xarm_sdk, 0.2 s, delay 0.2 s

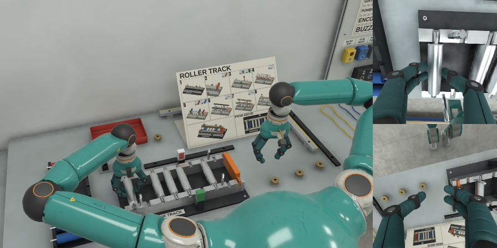R 358 -155 172, 0 1 -100, 17 98 1, 35, tips 0 -26 145, 12 26 146, -12 26 146. L 451 287 63, 1 1 -100, -2 -100 -1, 22, tips 0 20 145, 12 -20 146, -12 -19 146. Base. Camera -404 377 1003, 75 -25 -62, -31 -95 0
right.set_servo_cartesian([357.7, -155.2, 171.9, 179.4, -0.2, 170.1])
right.set_gripper_position(236)
right.move_thumb(0.0, -26.4, 144.8)
right.move_index(11.5, 25.8, 146.4)
right.move_middle(-11.5, 25.7, 146.4)
left.set_servo_cartesian([450.6, 286.6, 63.1, -179.7, -0.4, -0.9])
left.set_gripper_position(148)
left.move_thumb(0.0, 19.7, 144.9)
left.move_index(11.5, -19.6, 146.1)
left.move_middle(-11.5, -19.2, 146.4)
base.move(0.0, 0.0, 0.0)

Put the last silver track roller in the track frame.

right.set_servo_cartesian([357.8, -155.3, 171.9, 179.4, -0.2, 170.1])
right.move_thumb(0.0, -27.2, 144.7)
right.move_index(11.5, 25.1, 146.4)
right.move_middle(-11.5, 25.0, 146.3)
left.set_servo_cartesian([450.7, 286.3, 54.7, -179.7, -0.5, -0.9])
left.set_gripper_position(49)
left.move_thumb(0.0, 11.6, 141.8)
left.move_index(11.5, -13.7, 144.1)
left.move_middle(-11.5, -13.2, 144.4)
base.move(0.0, -0.1, 0.0)
